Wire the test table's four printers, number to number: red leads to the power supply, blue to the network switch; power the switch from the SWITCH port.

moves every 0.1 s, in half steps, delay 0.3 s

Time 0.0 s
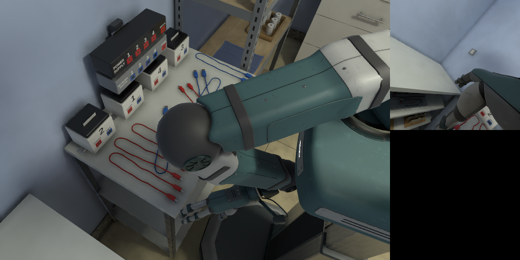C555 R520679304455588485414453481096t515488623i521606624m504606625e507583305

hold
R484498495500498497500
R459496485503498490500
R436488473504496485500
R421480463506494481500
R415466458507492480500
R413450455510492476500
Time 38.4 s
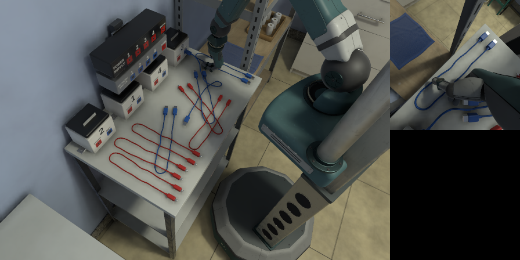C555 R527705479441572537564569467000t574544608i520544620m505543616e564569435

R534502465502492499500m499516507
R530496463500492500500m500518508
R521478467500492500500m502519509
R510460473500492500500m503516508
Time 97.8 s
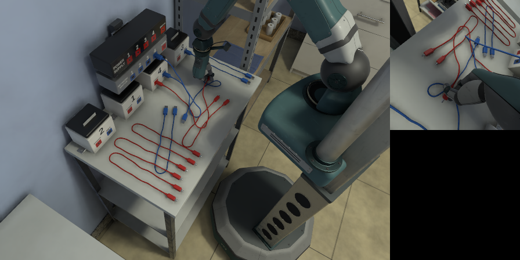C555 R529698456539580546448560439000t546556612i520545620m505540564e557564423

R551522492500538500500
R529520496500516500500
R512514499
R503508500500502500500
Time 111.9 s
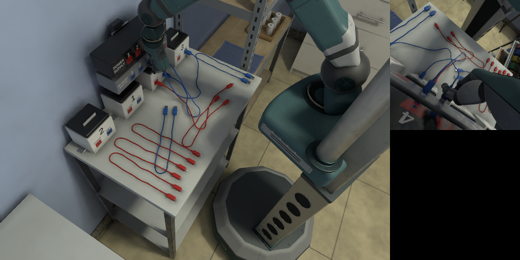C555 R474666431449577537561564453000t549554612i521544621m505540564e551559401

R485504511
R485504511
R485506511
R484506509
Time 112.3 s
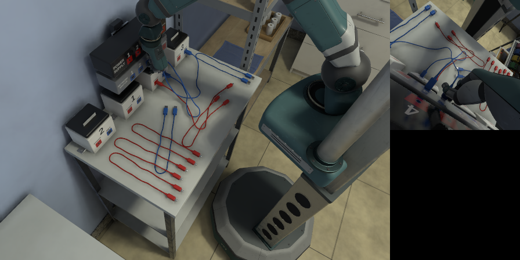C555 R472666432449577538561564452000t549555612i521545621m505540564e550560401

hold
R486504508
hold
R489506508
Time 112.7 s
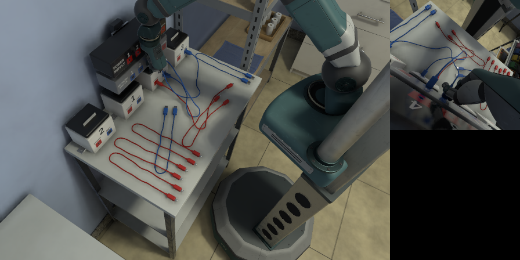C555 R471666432449577538561563452000t549556611i521546621m505540564e549561402

R495504504
R500502500
R502502499
hold
R500500500
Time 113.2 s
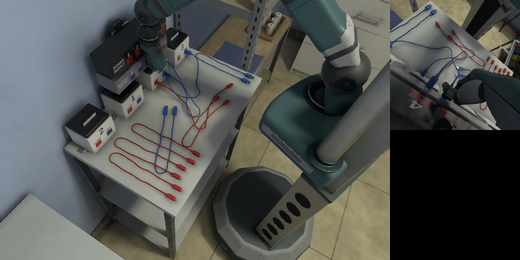C555 R471666432449577538561563452000t549556611i521546621m505540564e550561402

hold
hold
Rt510486503i500504500
Rt506480507i499506501
Rt503479508i499506501
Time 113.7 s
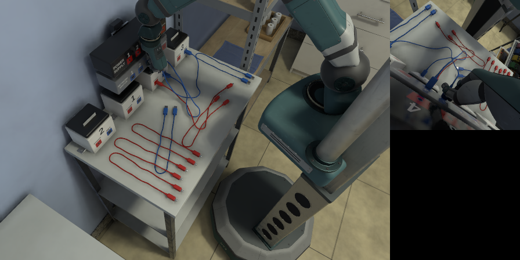C555 R472666432448577538561564453000t549554612i521545621m505540564e550560401

Rt505497500i499504500
Rt508510493i500498498
Rt508516490i501495498
Rt505512492
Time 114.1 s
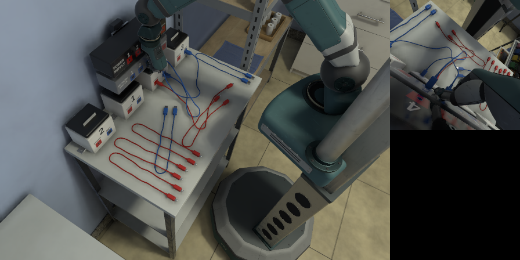C555 R472667432449577537561564453000t555537619i520550621m505540564e550560401

Rt502508495i500496499
Rt500506497i500495499
Rt496506499i499494499
Rt495505499i499495499
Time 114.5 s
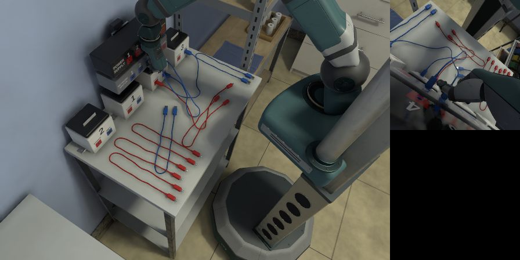C555 R472666432448577537561564453000t563551609i521547620m505540564e550560401

Rt498503499
Rt500502498i501501500
R502498499i502506501
R505494496i504510501
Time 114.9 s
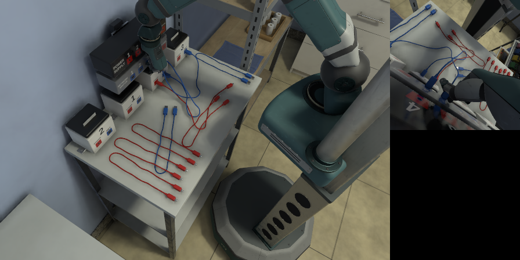C555 R472666432448577537561564453000t560558608i520541619m505540564e550560401

R516486488i504511501
R530478480500504500500i502509501
R552476472499516498500i498504502
R568478468497530500500i496496501
R580486464497546500500i497493500
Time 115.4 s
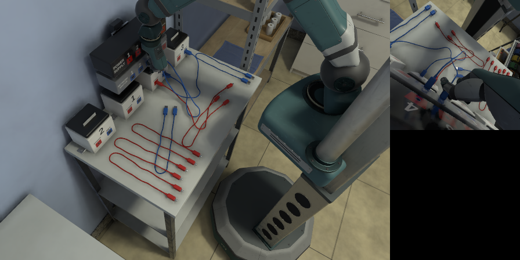C555 R473665431448577537561564453000t560559606i523549619m505540564e552558401

R589494462496558498500i499493499
R591504466496564498500
R590512471496566498500
R582532487498570497500
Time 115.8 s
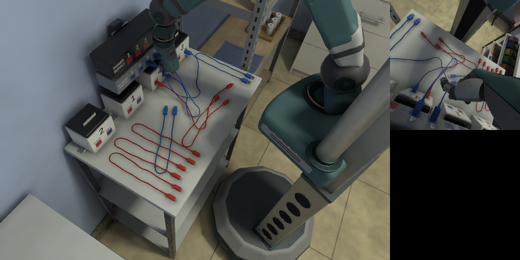C555 R486661425456577546550563441000t560559606i520549621m505540564e561550397

R574554503498576497500
R564576520498580497500
R560588528498584497500
R560592531498584497500
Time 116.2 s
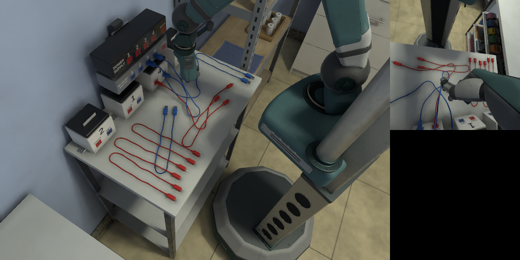C555 R506664420483579559518562423000t560559606i520545620m505540564e569545394

R558590532499580498500
R546580526499562498500
R532568516500542500500
R518552507500522500500
